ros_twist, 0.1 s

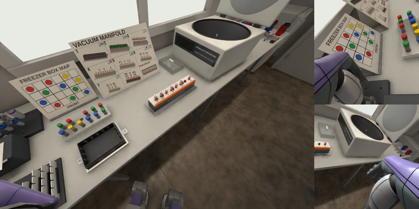R 358 -352 1114, 0 0 -100, 100 0 0, 96, tips 15 -12 123, 21 106 124, 4 106 125, -13 107 122. L 212 637 865, 1 -1 -100, -98 20 -1, 13, tips 15 -28 124, 15 -66 125, 7 -44 74, -10 -40 66. Base. Head 12 54. Camera 174 15 1244, 57 12 -81, 21 -98 0

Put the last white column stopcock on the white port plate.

right_twist: {linear: {x: 0.000, y: 0.000, z: 0.000}, angular: {x: 0.00, y: 0.00, z: 0.00}}
right_gripper: {position: 0.096}
right_thumb: {thumb_x: 0.000, thumb_y: 0.000, thumb_z: 0.000}
right_index: {index_x: 0.000, index_y: 0.000, index_z: 0.000}
right_middle: {middle_x: 0.000, middle_y: 0.000, middle_z: 0.000}
right_ring: {ring_x: 0.000, ring_y: 0.000, ring_z: 0.000}
left_twist: {linear: {x: -0.071, y: 0.100, z: -0.045}, angular: {x: 0.01, y: 0.02, z: 0.05}}
left_gripper: {position: 0.013}
left_thumb: {thumb_x: 0.000, thumb_y: 0.000, thumb_z: 0.000}
left_index: {index_x: 0.000, index_y: 0.000, index_z: 0.000}
left_middle: {middle_x: 0.000, middle_y: 0.000, middle_z: 0.000}
left_ring: {ring_x: 0.000, ring_y: 0.000, ring_z: 0.000}
cmd_vel: {linear: {x: 0.000, y: 0.000}, angular: {z: 0.00}}
head: {pan: 0.00, tilt: 0.00}
